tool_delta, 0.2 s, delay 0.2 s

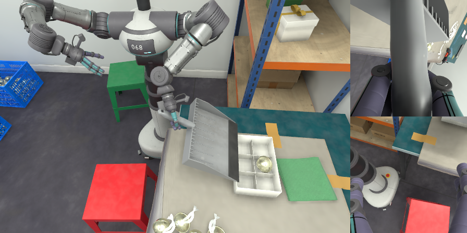R -280 420 557, 73 67 11, 23 -10 -97, 83, tips 0 -50 96, 8 49 97, -8 49 97. L -35 550 374, 22 68 -70, 25 -74 -63, 0, tips 0 -5 90, 8 8 92, -8 16 89. Camera 776, -6 79 61, 100 7 0

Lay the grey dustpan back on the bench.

R500500500 L465455531488516518501t500488493i500523477m500507494
